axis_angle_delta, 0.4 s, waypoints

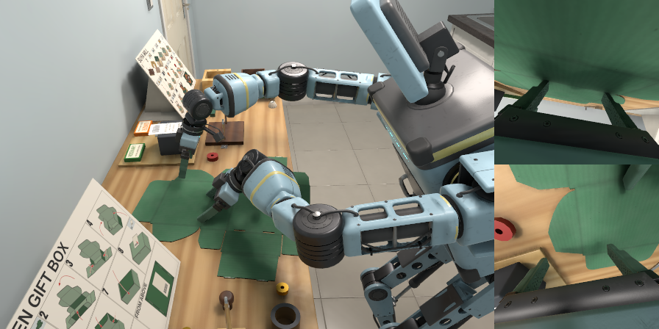R 732 -208 56, 28 3 -96, 6 100 5, 110. L 657 -47 18, 71 -11 -69, 15 99 0, 100. Base. Camera 521 814 729, 1 -83 -56, -100 1 -4

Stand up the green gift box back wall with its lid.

right position: 0.0 0.0 0.0
left position: -1.2 0.7 -0.9; rotation: 0.55 0.83 -0.02 1.6; gripper: 10.0
base: 0.0 0.0 0.0
